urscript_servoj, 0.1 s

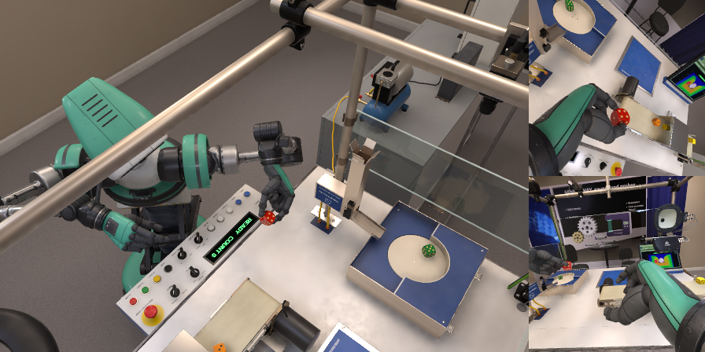R joints 133 38 -81 111 -91 30 -106, 470 128 1171, -7 81 -58, 82 38 43, 35, tips 15 13 124, 15 81 125, 6 44 74, -10 41 66, -21 39 60. L joints 54 91 21 110 92 -101 128, 455 408 1182, 72 -54 -44, -24 -78 57, 13, tips 15 -28 124, 15 -66 125, 6 -46 63, -10 -42 56, -22 -42 51. Torso joints 122. Camera 1077 347 2070, -65 5 -76, 10 99 -2
servoj([2.3139, 0.6619, -1.4190, 1.9310, -1.5884, 0.5233, -1.8534]) # right
rq_move(163) # right
set_thumb([0.015, 0.013, 0.124]) # right
set_index([0.015, 0.081, 0.125]) # right
set_middle([0.006, 0.044, 0.074]) # right
set_ring([-0.010, 0.041, 0.066]) # right
set_little([-0.021, 0.039, 0.060]) # right
servoj([0.9428, 1.5804, 0.3579, 1.9217, 1.6115, -1.7672, 2.2372]) # left
rq_move(221) # left
set_thumb([0.015, -0.028, 0.124]) # left
set_index([0.015, -0.066, 0.125]) # left
set_middle([0.006, -0.046, 0.063]) # left
set_ring([-0.010, -0.042, 0.056]) # left
set_little([-0.022, -0.042, 0.051]) # left
set_torso([0.122])

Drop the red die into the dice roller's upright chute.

servoj([2.3196, 0.6662, -1.4122, 1.9327, -1.5669, 0.5395, -1.8634]) # right
set_thumb([0.015, 0.012, 0.124]) # right
set_ring([-0.010, 0.041, 0.065]) # right
servoj([1.0058, 1.6609, 0.3365, 1.9323, 1.5568, -1.8330, 2.2676]) # left
rq_move(255) # left
set_thumb([0.016, -0.041, 0.120]) # left
set_index([0.017, -0.054, 0.121]) # left
set_middle([0.006, -0.046, 0.062]) # left
set_ring([-0.011, -0.042, 0.057]) # left
set_torso([0.120])
